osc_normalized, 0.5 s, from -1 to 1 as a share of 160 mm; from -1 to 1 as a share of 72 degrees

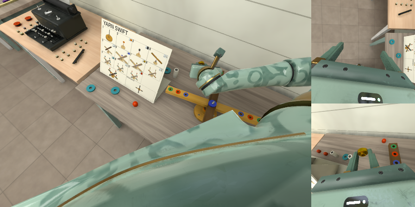R 410 -384 201, 73 -47 -50, -54 -84 0, 28. L 420 383 332, 47 18 -86, 35 -94 -1, 110. Base. Camera 101 -25 637, 43 -18 -89, -39 -92 0

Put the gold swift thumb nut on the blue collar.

[0.000, 0.000, 0.000, 0.000, 0.000, 0.000, 1.00, 0.000, 0.000, 0.000, 0.000, 0.000, 0.000, -1.00, -0.176, 0.163, -0.177]
